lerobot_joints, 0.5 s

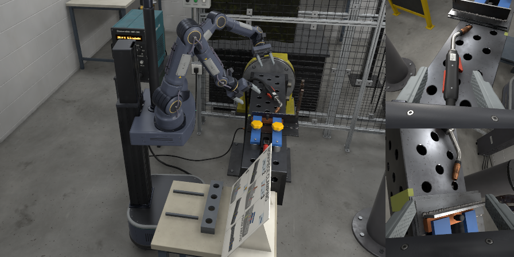R joints -45 27 -20 130 17 -18 95, 460 -9 249, 68 35 -64, 72 -17 67, 100. L joints 23 45 -18 59 51 87 54, 586 349 271, 28 -79 -54, -96 -26 -12, 62. Torso joints 520. Base. Camera 277 -1718 1177, -5 83 -55, 100 5 -2
{"right_j1.pos": -44.7, "right_j2.pos": 27.4, "right_j3.pos": -20.1, "right_j4.pos": 129.7, "right_j5.pos": 17.1, "right_j6.pos": -17.9, "right_j7.pos": 95.4, "right_grip.pos": 91, "left_j1.pos": 22.8, "left_j2.pos": 45.5, "left_j3.pos": -17.9, "left_j4.pos": 58.8, "left_j5.pos": 50.7, "left_j6.pos": 87.4, "left_j7.pos": 54.3, "left_grip.pos": 56, "t1.pos": 519.9, "forward.pos": 0.0, "left.pos": 0.0, "turn_left.pos": 0.0}

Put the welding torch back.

{"done": true}
